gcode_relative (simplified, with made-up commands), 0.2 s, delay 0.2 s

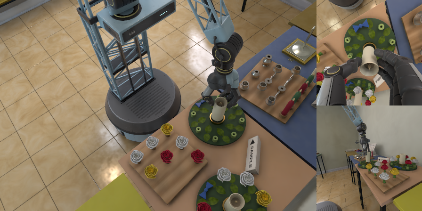R 689 5 952, 9 -6 -99, 50 86 0, 41, tips 0 -32 176, 30 21 176, 0 33 178, -30 31 178. Camera 999 -501 1825, -45 29 -84, 65 76 -9

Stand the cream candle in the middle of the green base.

G91 G1 X0.0 Y0.5 Z-10.9 A0.0 B0.0 C0.0 S27.0
